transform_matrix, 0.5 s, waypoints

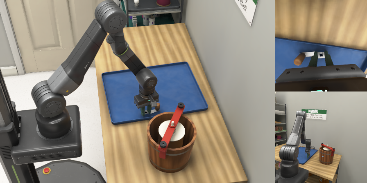R 493 84 822, 0 0 -100, -96 -30 0, 22. Base. Camera 255 -1119 2204, 11 69 -71, 99 -15 1
matrix: 0.295 -0.955 -0.002 0.493 -0.955 -0.295 -0.001 0.084 0.000 0.002 -1.000 0.822; gripper: 0.022
base: 0.000 0.000 0.000

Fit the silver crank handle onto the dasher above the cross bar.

matrix: 0.561 -0.828 -0.004 0.498 -0.828 -0.561 -0.003 0.065 0.001 0.005 -1.000 0.884; gripper: 0.000
